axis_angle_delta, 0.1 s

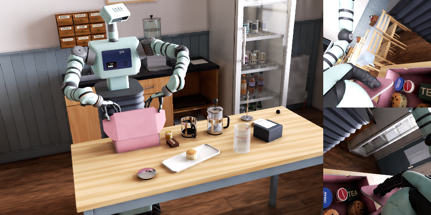R 529 -114 207, 9 28 -96, -54 82 19, 57, tips 10 8 106, 17 74 107, 5 81 105. L 524 118 206, 10 -28 -96, 50 84 -19, 57, tips 10 -8 106, 17 -74 108, 4 -82 105. Base. Camera 2155 -265 897, -90 23 -38, 27 96 -6

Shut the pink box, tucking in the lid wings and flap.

right position: -0.5 0.2 -0.2; rotation: 0.52 0.08 -0.85 8.3; gripper: 4.6; thumb: 0.3 -0.1 0.0; index: 0.0 0.3 -0.1; middle: -0.1 -0.3 0.0
left position: -0.5 -0.2 -0.1; rotation: -0.51 0.04 0.86 8.5; gripper: 4.1; thumb: 0.3 -0.8 0.0; index: 0.0 0.2 0.0; middle: -0.1 0.5 0.0
base: 0.0 0.0 0.0
